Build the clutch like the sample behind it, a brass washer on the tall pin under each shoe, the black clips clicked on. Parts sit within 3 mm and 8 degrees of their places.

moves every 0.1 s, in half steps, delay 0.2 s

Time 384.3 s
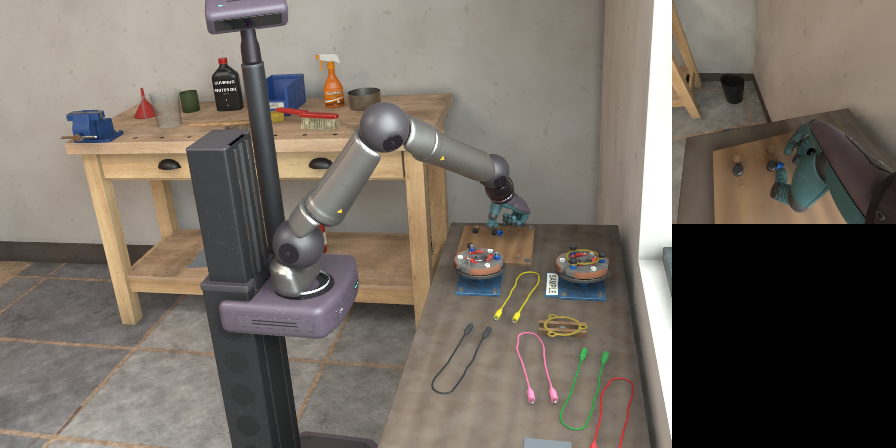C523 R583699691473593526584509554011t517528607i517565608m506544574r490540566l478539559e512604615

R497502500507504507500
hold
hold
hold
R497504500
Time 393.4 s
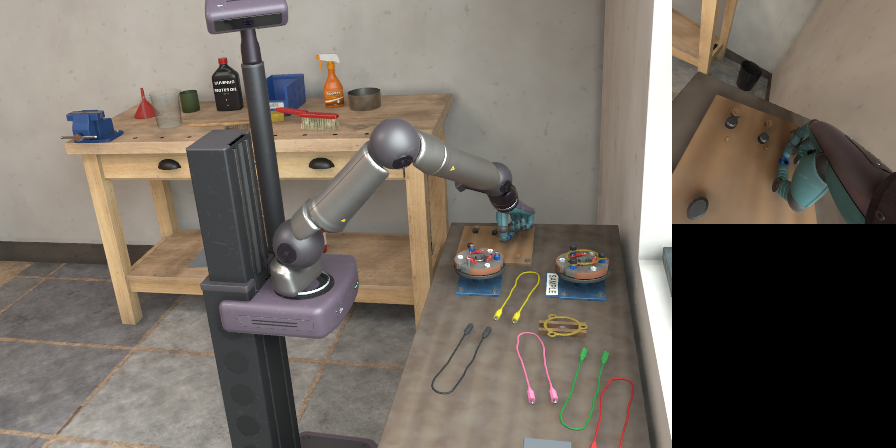C523 R588704683500600500558500581002t518534606i519558608m507544568r490540560l479540555e516610607

R473408458500558500500
R455404434500576500500
R440418405500586500500m500501498r499501499l500501499
R430440388500590500500
R423462378500592500500
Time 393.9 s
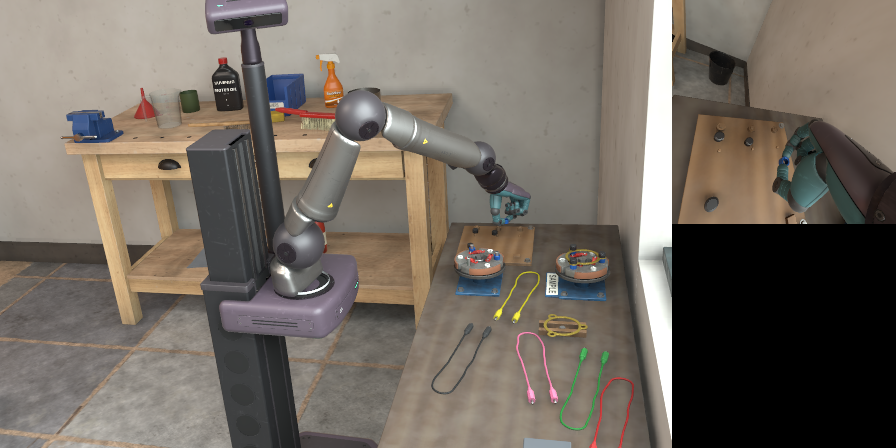C523 R585691678500600501577500564002t518534606i518558608m507544564r490541557l479540552e501597614

R419478371500592500500r500502499l500501499
R417488370500592500500
R416496368500592500500
R416502368498592501500
R419506371498590501500
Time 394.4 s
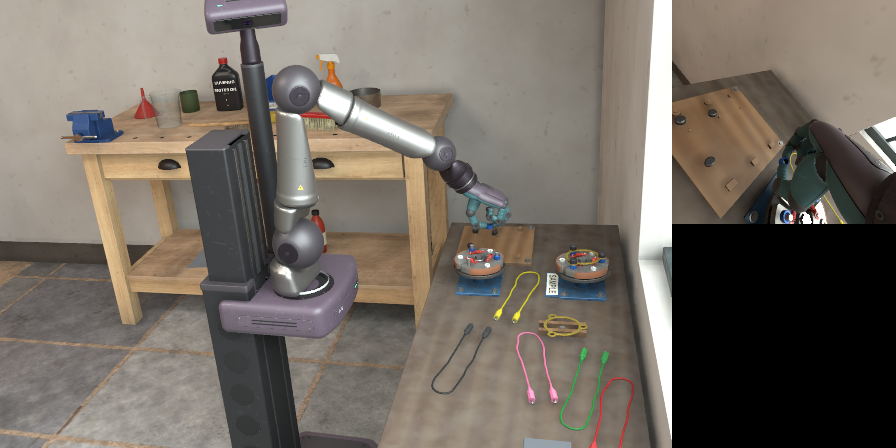C523 R569683652500600501600500500002t518534606i518558608m507545563r490543556l478542551e470585631

R429512386498580501500
R443518406498564501500
R462516439498542501500
R478512466
hold
